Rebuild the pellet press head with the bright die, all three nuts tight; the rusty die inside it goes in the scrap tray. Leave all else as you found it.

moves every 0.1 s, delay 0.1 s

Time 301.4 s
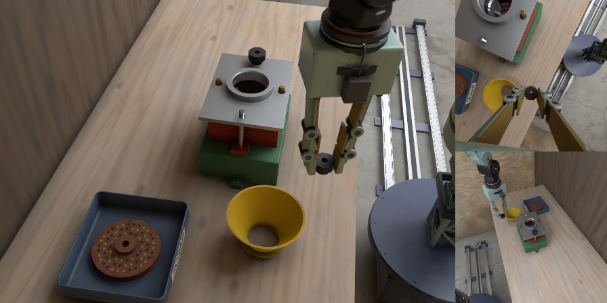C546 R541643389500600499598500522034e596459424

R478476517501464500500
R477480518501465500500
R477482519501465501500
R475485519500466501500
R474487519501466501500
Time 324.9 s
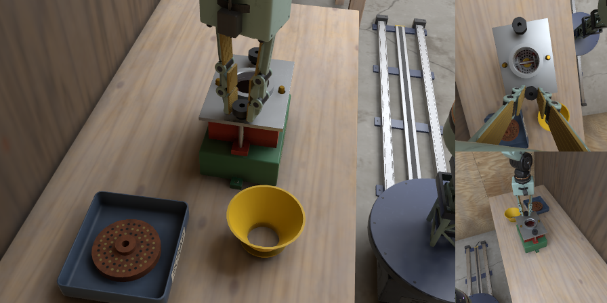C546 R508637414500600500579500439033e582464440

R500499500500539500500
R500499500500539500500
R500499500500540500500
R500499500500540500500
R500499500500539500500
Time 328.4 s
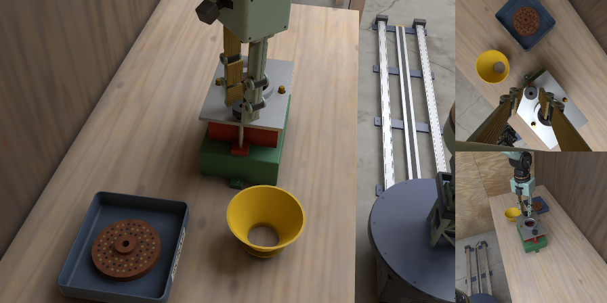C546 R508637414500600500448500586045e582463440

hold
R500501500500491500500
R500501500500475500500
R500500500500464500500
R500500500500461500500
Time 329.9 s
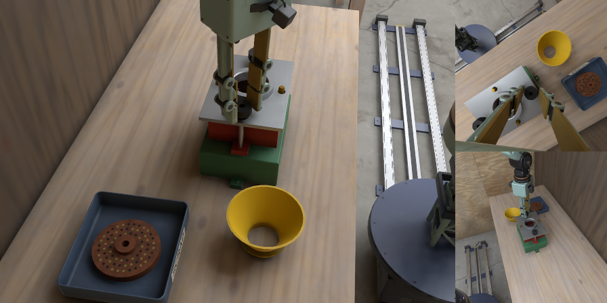C546 R508637414500600500431500428045e582463440

R500500500500461500500
R500500500500461500500
R500500500500461500500
R500500500500461500500
R500500500500461500500
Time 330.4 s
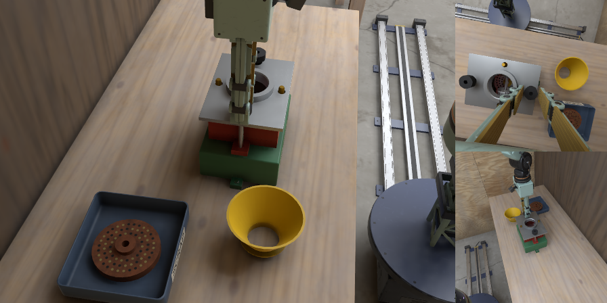C546 R508637413500600500499500400045e582463440

R500500500500461500500
R500500500500461500500
R500500500500460500500
R500500500500460500500
R500501500500461500500
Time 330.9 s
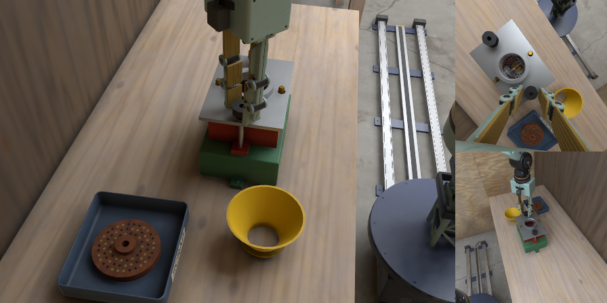C546 R509637413500600500568500427045e582463440

R500501500500461500500
R500500500500461500500
R500499500500461500500
R500500500500461500500
R500500500500461500500
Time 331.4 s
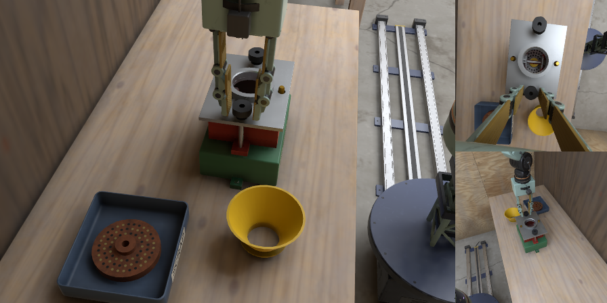C546 R508637413500600500600500493045e582464440

R500500500500461500500
R500500500500461500500
R500500500500461500500
R500500500500461500500
R500500500500461500500
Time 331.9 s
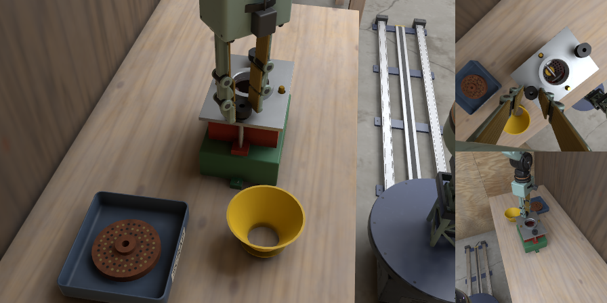C546 R508637413500600500578500563045e581464440

R500501500500461500500
R500500500500461500500
R500500500500461501500
R500500500500461500500
R500500501500461500500
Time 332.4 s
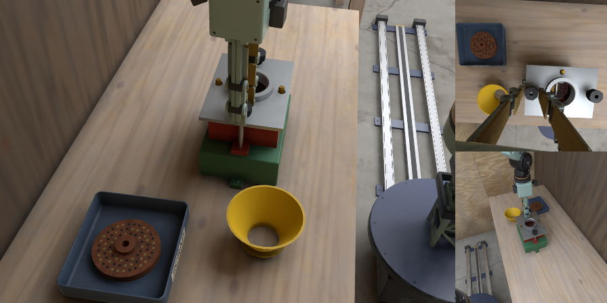C546 R509637413500600500514500599045e582464439

R500500501500470500460
R501500500500485500460
R500500499500497500460
R499500500500501500463
hold
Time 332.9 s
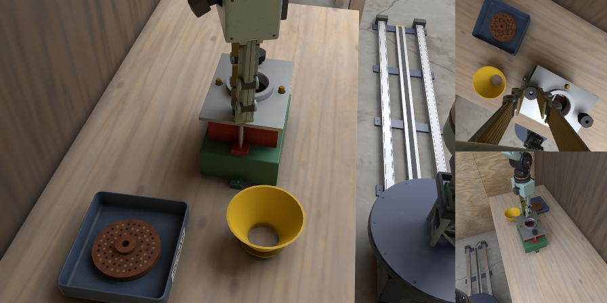C546 R509637414500600500486500599034e582464439

hold
R499500500500509500500
R499500500500525500500
R499500500500537500500
R499500500500540500500
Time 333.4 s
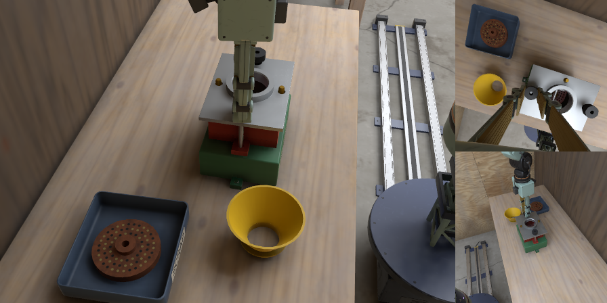C546 R509637414500600500518500598034e581464439

R499500500500540500500
R499500500500540500500
R500500500500540500500
R500500501500540500500
R500500501500540500500
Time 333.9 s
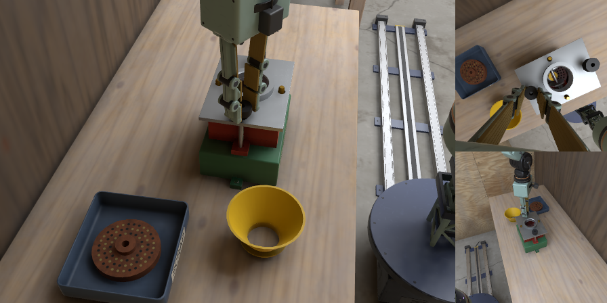C546 R509637413500600500580500560034e581464440

R500500501500540500500
R500500500500540500500
R500500500500540500500
R500500501500540500500
R500499501500539500500
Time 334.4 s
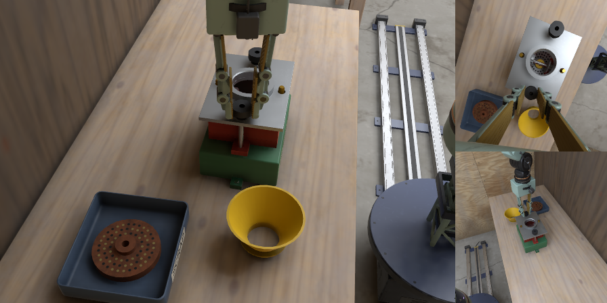C546 R508637413500600500599500487034e581464440

R500499501500539500500
R500499501500539500500
R500499501500539500500
R500499500500539500500
R500499500500540500500
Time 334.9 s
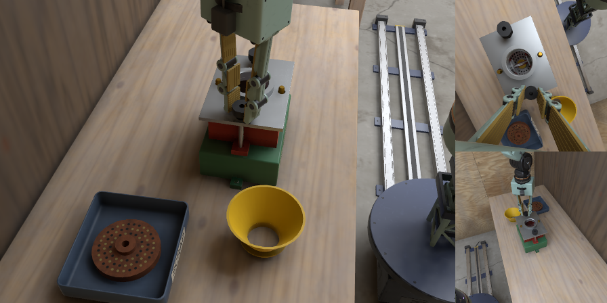C546 R508637413500600500564500423034e582464440

R500499500500539500500
R500499501500539500500
R500499501500539500500
R500499500500539500500
R500499500500540500500
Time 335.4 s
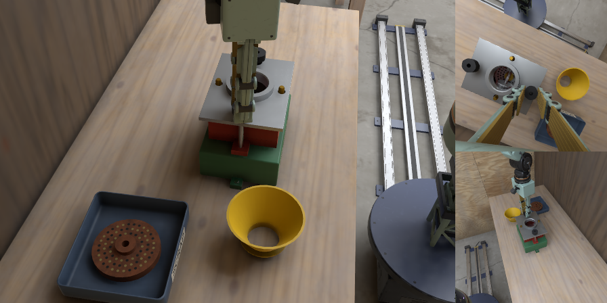C546 R508638414500600500494500400034e582464440

R500499500500540500500
R500499500500539500500
R500499500500539500500
R500499500500539500500
R500499500500539500500
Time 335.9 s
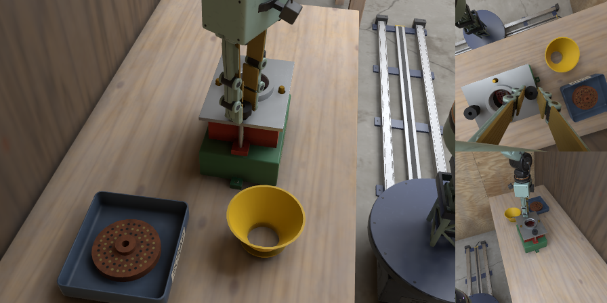C546 R508638414500600500427500431034e582464440

R500499500500539500500
R500499500500539500500
R500499500500540500500
R500499500500540500500
R500499500500539500500
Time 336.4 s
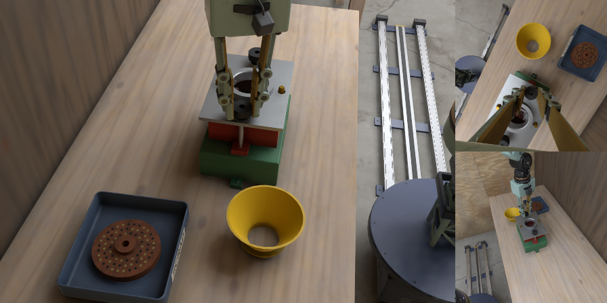C546 R508638414500600500400500500034e582464439

R500499500500539500500
R500499500500539500500
R500499500500539500500
R500499500500539500500
R500499500500539500500
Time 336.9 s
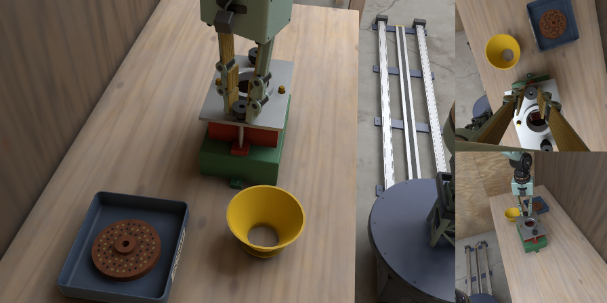C546 R509638414500600500427500568034e581464439

R500499500500531500500
R500499500500515500500
hold
hold
hold
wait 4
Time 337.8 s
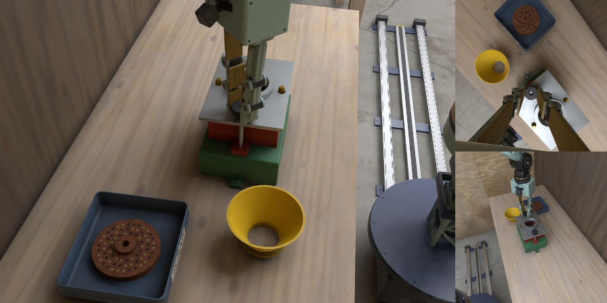C546 R509638414500600500449500586034e581464439

R499499500500500500510
hold
hold
R500499500
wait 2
R501500500500491500500
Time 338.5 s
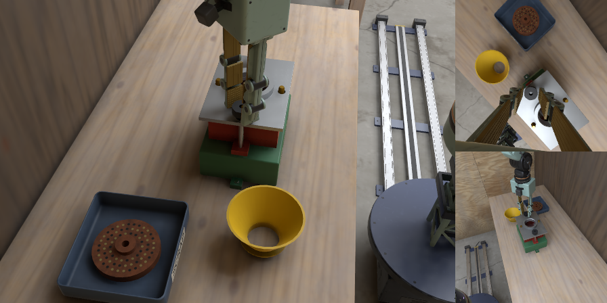C546 R508637414500600500449500586044e581464439

R500500500500475500500
R500500500500463500500
R500501500500460500500
R500501500500460500500
R500500500500460500500
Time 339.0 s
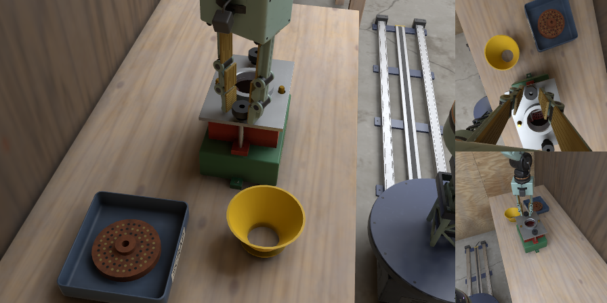C546 R509638414500600500411500546044e581464439

R500500500500461500500
R500500500500461500500
R500500500500461500500
R500500500500461500500
R500500500500461500500
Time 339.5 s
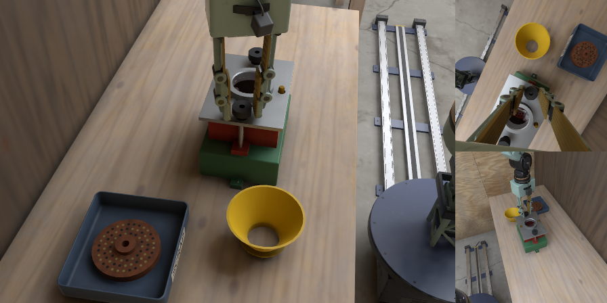C546 R509638414500600500404500472044e582464439

R499500500500461499500
R500500500500461499500
R500500500500460500500
R501500500500460500500
R500500500500461500500
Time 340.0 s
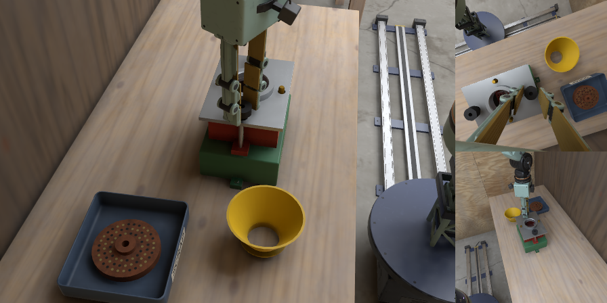C546 R508638414500600500450500414044e581464439

R500501500500461500500
R500500500500460500500
R500500500500461500500
R500500500500461500500
R500500500500461500460
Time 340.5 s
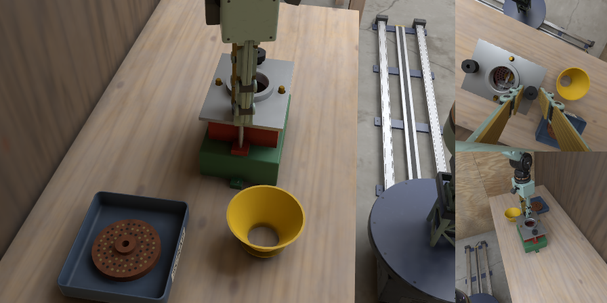C546 R508638414500600500522500403044e581464439

R500500500500472500460
R500500500500489500460
R500500500500499500490
R500500500500501500490
R500500500500512500490
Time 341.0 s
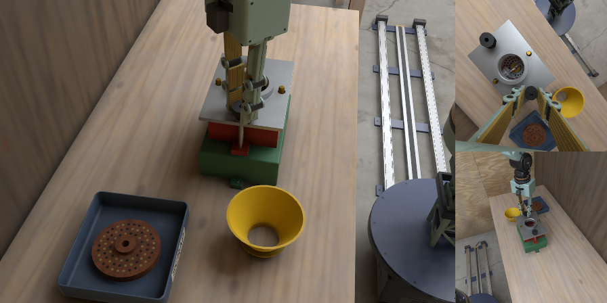C546 R508638414500600500553500415034e581464439

R500500500500529500500
R500500500500538500500
R500500500500540500500
R500500500500540500500
R500500500500540500500
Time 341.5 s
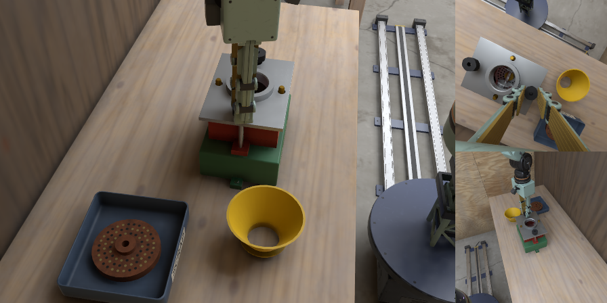C546 R508638414500600500496500400034e581464439

R500500500500540500500
R500500500500540500500
R500500500500540500500
R500500500500540500500
R500500500500540500500
